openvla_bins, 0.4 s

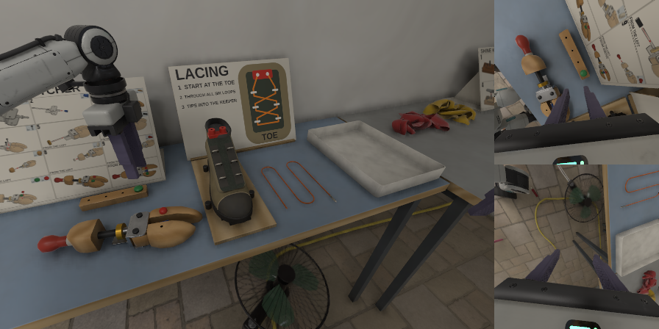R 375 112 329, 13 58 80, 4 -81 58, 84. L -265 8 529, 1 82 57, -3 -57 82, 36. Base. Head 4 36. Camera 427, 0 -81 -58

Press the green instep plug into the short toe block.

128 128 128 128 128 128 167 109 142 162 128 103 110 72 128 128 128 128 128
